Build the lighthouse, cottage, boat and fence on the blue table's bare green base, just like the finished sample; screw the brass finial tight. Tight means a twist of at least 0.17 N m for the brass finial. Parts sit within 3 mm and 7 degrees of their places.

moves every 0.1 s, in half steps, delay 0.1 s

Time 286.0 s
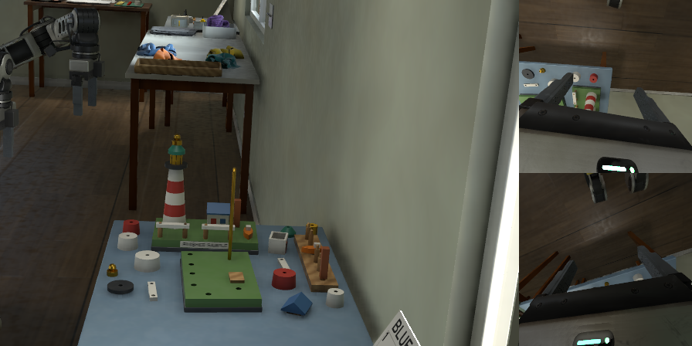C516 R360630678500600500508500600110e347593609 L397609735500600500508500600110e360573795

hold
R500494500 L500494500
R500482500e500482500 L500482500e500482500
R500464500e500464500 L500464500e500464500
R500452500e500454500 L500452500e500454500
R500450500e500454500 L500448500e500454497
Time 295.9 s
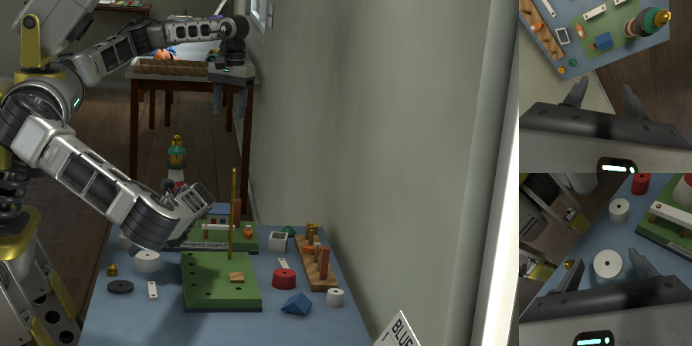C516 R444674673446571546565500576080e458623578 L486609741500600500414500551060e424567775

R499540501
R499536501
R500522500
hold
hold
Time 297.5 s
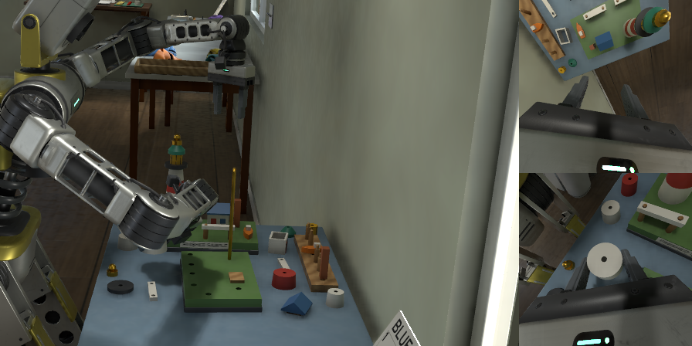C516 R448671673449571549570500572056e459620576 L486609741500600500414500551060e424567775

R545402505500524500500e514448486
R545400507501524501500e514446488
R547400509501524501500
R547402509500524500500
R551404507500526500500
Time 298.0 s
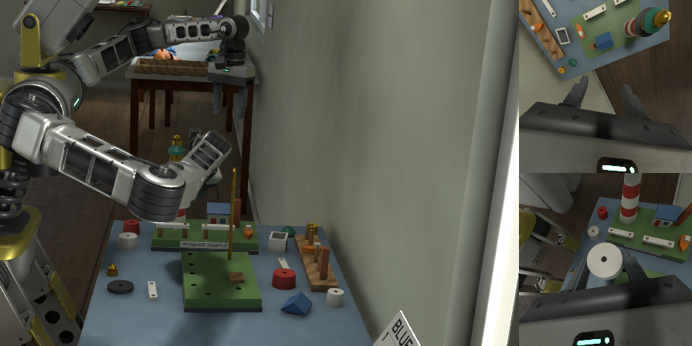C516 R462641674463571560585500552056e462607572 L486609741500600500414500551060e424567775

R557406507500528500500
R567412503500528500500
R575424500500526500500
R586452497501526501500
R586482494500526500500
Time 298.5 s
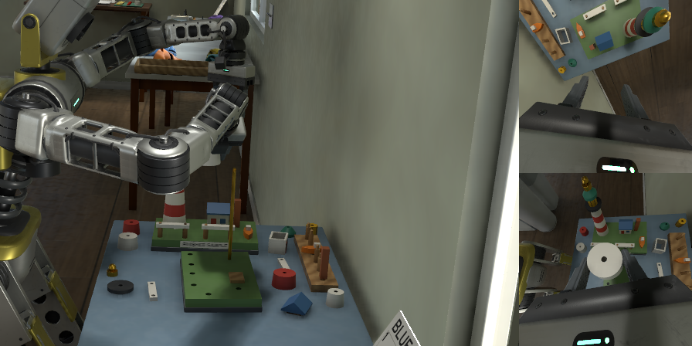C516 R479616675479571567596500529056e465594573 L486609741500600500414500551060e424567775

R561510494501520499500 L500500500
R528528497501514499500
R510524498
R503510500
hold
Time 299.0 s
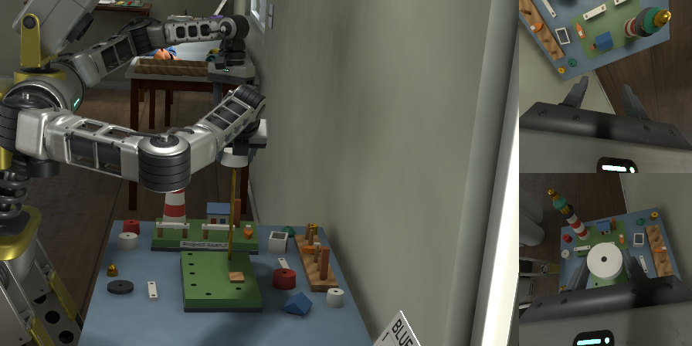C516 R492618674490570570599501514056e465594573 L486609741500600500414500551060e424567775

hold
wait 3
R499504499
R499510499
R499512499500502500500
R500512500
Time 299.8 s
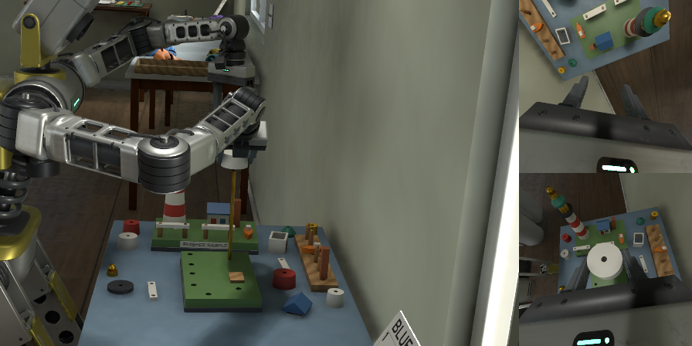C516 R492619674490570570599500514056e465595573 L486609741500600500414500551060e424567775

R500512500
R500510500
hold
hold
hold
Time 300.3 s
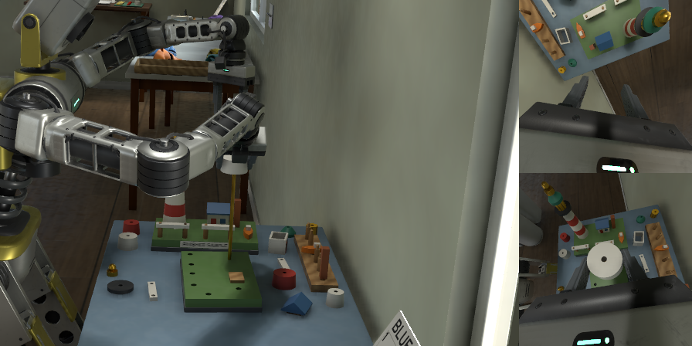C516 R492622674491570570599500513056e464596572 L486609741500600500414500551060e424567775

R500518500
R500540500
R500564500e494522494
R500580500
R500588500
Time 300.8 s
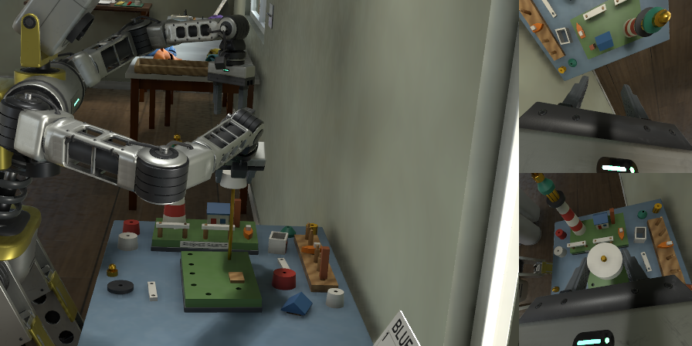C516 R492632674491570570599500513056e464599572 L486608741500600500414500551060e424567775

R500592497
R501594499
R500594500
R500592500
R500588500
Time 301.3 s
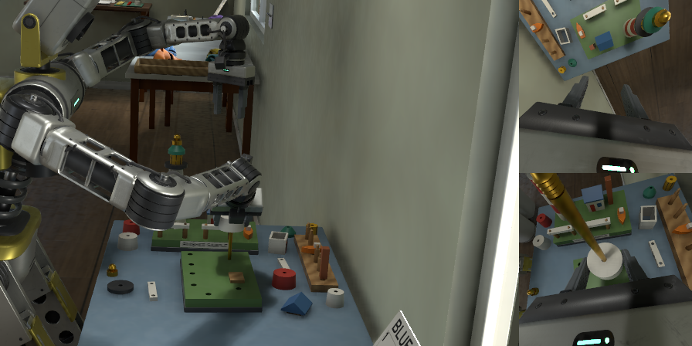C516 R492658674490570570599500513056e461611573 L486609741500600500414500551060e424567776

R499572499
R500556500
R500540500499500499500
R500526500
R500512500
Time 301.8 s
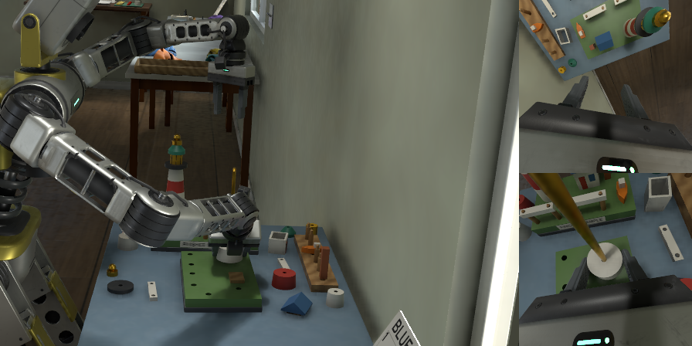C516 R492674674491571570599500513056e459620576 L486609741500600500414500551060e424567776

hold
hold
R499504499500500500519
hold
hold
hold
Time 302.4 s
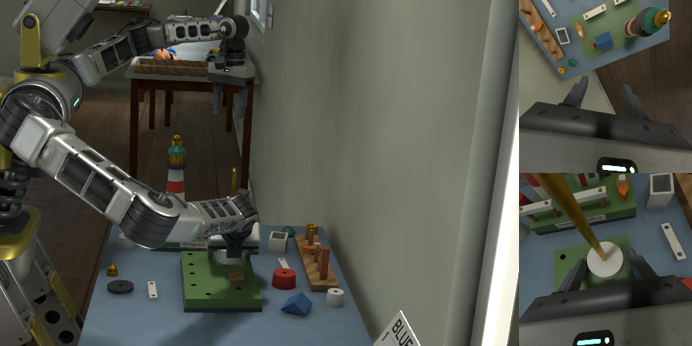C516 R492675674491571570599500513075e458621576 L486609741500600500414500551060e424567776

R501496499
R504486487
R505474474
R509464462500502500500
R517458456500504500500
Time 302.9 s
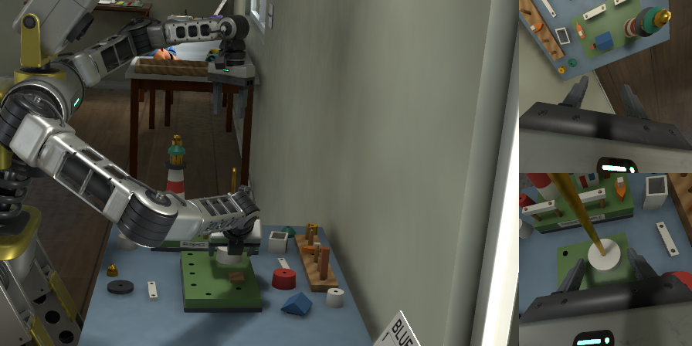C516 R493671670491571570599500513075e458619574 L486609741500600500414500551060e424567776

R544454457500510500500
R570458464500516500500
R587480475499518501500
R593504489500520500500
R583532497500524500500
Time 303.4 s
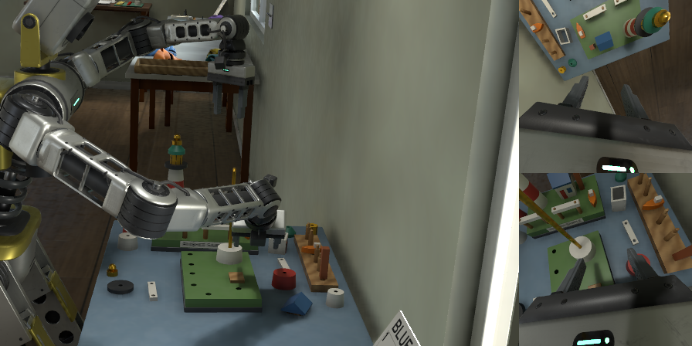C516 R509663660500571571600500500075e459614570 L486609741500600500414500551060e424567775

R569552497500524500500
R549550497499520499500
R531536499499516499500
R516520501
hold
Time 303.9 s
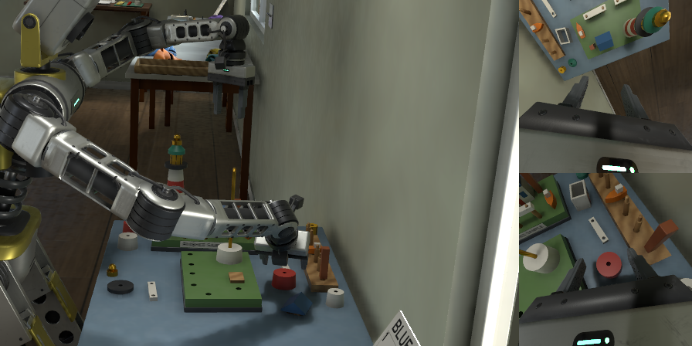C516 R524673660512571569598500482075e461618579 L486609741500600500414500551060e424567775

hold
hold
hold
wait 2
R501518499
R501536499
